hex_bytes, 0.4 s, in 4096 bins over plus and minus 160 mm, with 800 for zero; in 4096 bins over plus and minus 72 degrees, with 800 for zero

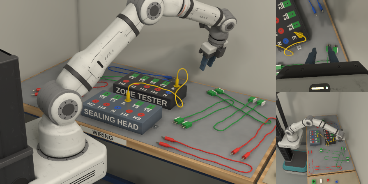R 289 664 1641, -18 93 32, 75 -9 66, 35. Base. Camera 805, 1 43 90, 100 -2 0

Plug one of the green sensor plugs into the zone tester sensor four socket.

5C59579657D99BC8A2AD9800800800
